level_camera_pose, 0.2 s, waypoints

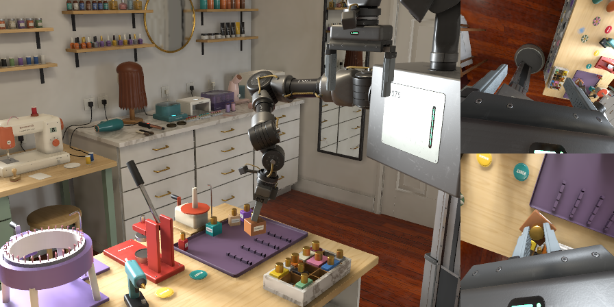R 79 660 1513, -26 96 4, 17 0 98, 25. L 252 157 989, 0 100 0, -74 0 68, 110. Base. Camera 881, 0 28 96, 100 1 0
R520665628474596504517500598025 L563539497500600500426500568110 B500500500

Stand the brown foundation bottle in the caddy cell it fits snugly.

R530665618474597502507500600000
